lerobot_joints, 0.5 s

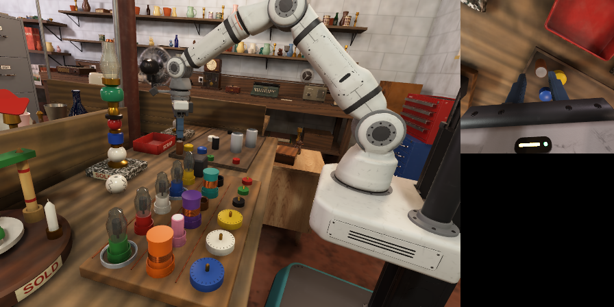R joints -5 40 84 0 56 -37, 671 55 95, -1 0 -100, 67 -74 -1, 38. Torso joints 384. Camera 167 747 340, 37 -86 -35, -90 -42 9
{"j1.pos": -5.1, "j2.pos": 40.2, "j3.pos": 84.0, "j4.pos": 0.2, "j5.pos": 56.2, "j6.pos": -36.9, "grip.pos": 34, "t1.pos": 384.2}

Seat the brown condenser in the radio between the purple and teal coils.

{"j1.pos": -4.3, "j2.pos": 41.2, "j3.pos": 83.5, "j4.pos": 0.3, "j5.pos": 55.6, "j6.pos": -38.1, "grip.pos": 34, "t1.pos": 384.2}
